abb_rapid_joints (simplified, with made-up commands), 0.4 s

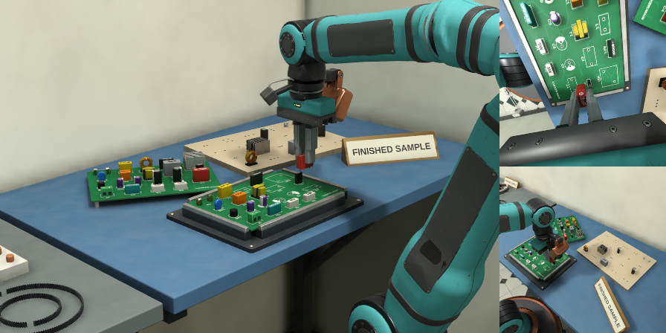R joints 18 -31 132 0 78 78, 329 -87 89, 1 -1 -100, 100 -10 1, 15. Base. Camera -585 1161 601, 61 -72 -33, -77 -64 -1
MoveAbsJ [17.8,-30.9,132.0,-0.2,78.5,78.0], v10, fine, tool0;
g_MoveTo 14.5;
Set_base [0.0,0.0,0.0];

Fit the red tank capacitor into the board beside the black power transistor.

MoveAbsJ [17.8,-33.2,133.5,-0.3,79.8,77.2], v60, fine, tool0;
g_MoveTo 9.7;
Set_base [0.1,0.0,0.0];
